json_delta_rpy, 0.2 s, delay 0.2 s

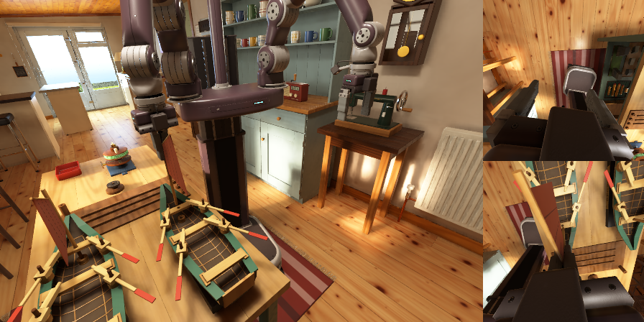R 329 -313 283, -1 1 -100, 22 -98 -1, 7. L 404 288 309, 0 0 -100, 0 -100 0, 94. Base. Camera 899 -326 519, -82 34 -46, 41 91 -6

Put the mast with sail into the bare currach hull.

{"right": {"position": {"x": 0.0, "y": -0.3, "z": -0.2}, "grip": 0.05}, "left": {"position": {"x": -0.4, "y": 0.1, "z": 0.1}}}
